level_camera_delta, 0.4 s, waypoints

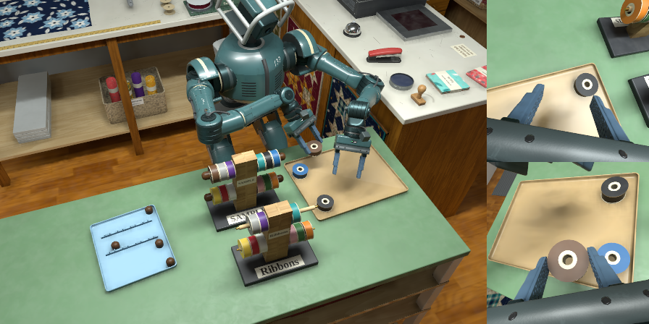R 244 1120 1135, 53 74 -41, -71 12 -70, 57. L 338 1102 986, -15 78 -61, -99 -8 15, 69. Base. Camera 1219, 0 73 69, 100 1 0

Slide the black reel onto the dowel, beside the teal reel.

R491501508501501501492 L436552456495507493501 B500500500
